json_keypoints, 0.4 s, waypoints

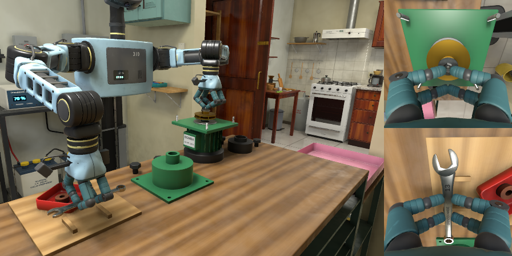R 564 -444 928, 0 0 -100, -100 6 0, 7, tips 19 -12 108, 19 12 107, -19 12 108, -19 -11 108. L 467 107 1059, 0 0 -100, -100 8 0, 4, tips 19 10 108, 19 -10 108, -19 -5 107, -19 5 107. Base. Camera 1072 -701 1253, -63 74 -25, 76 65 3
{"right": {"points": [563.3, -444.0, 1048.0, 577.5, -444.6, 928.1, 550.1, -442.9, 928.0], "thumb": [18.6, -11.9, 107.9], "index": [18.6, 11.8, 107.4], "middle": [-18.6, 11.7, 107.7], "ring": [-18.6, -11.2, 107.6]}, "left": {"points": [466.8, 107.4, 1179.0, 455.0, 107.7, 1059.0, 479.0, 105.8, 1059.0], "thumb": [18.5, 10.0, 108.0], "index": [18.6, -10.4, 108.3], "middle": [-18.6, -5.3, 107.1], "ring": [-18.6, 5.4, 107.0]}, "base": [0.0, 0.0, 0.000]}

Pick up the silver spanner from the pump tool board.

{"right": {"points": [563.6, -444.4, 1047.9, 574.2, -444.6, 928.0, 554.2, -443.5, 927.9], "thumb": [18.6, -1.2, 99.5], "index": [18.6, -3.5, 94.3], "middle": [-18.6, -3.5, 96.2], "ring": [-18.6, 4.7, 92.8]}, "left": {"points": [469.4, 106.7, 1178.6, 459.7, 108.6, 1058.6, 479.3, 104.9, 1058.6], "thumb": [18.5, 3.8, 104.0], "index": [18.6, -0.5, 101.3], "middle": [-18.6, 2.5, 101.1], "ring": [-18.6, -2.3, 101.1]}, "base": [-0.1, -0.1, 0.000]}
